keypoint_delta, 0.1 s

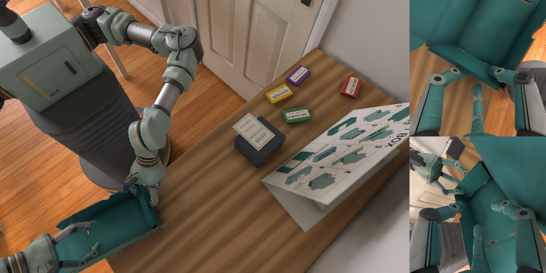R -360 712 56, 69 55 47, -33 82 -47, 57, tips 0 -36 146, 32 18 146, -31 18 147. L -227 755 169, -21 89 -42, -98 -18 11, 39, tips 0 31 146, 21 -18 146, -21 -12 147. Base. Camera 804, -7 90 43, 100 7 0

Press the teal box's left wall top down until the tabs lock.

R500500500502497502499504498t500501501i499499500m500499500 L492500495510505500519507520t500497499i506505500m504502499 B500500500
